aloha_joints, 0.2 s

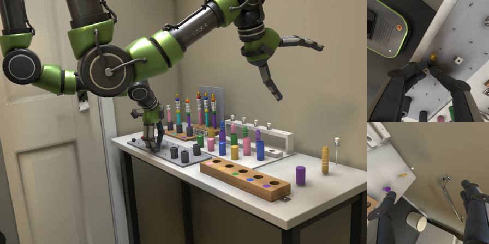R joints 16 2 117 9 -104 13, 578 -349 300, 78 -24 -58, 47 -39 79, 126, tips 0 -75 146, 12 74 147, -12 74 147. L joints -16 -6 86 -33 -53 -124, 461 161 25, 0 -1 -100, 89 45 0, 5, tips 0 12 146, 12 -10 147, -12 -10 147. Torso joints 779. Base. Camera -174 -952 416, 55 80 -24, 81 -58 -7
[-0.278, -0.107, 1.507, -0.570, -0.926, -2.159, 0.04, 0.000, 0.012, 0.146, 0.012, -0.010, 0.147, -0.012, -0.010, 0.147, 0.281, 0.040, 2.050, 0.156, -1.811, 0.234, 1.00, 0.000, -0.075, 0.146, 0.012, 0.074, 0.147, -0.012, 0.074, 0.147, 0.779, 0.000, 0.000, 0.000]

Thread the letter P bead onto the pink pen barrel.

[-0.279, -0.109, 1.519, -0.565, -0.936, -2.166, 0.00, 0.000, 0.007, 0.144, 0.012, -0.006, 0.145, -0.012, -0.006, 0.145, 0.281, 0.040, 2.050, 0.156, -1.811, 0.234, 1.00, 0.000, -0.075, 0.146, 0.012, 0.074, 0.147, -0.012, 0.074, 0.147, 0.779, 0.000, 0.000, 0.000]
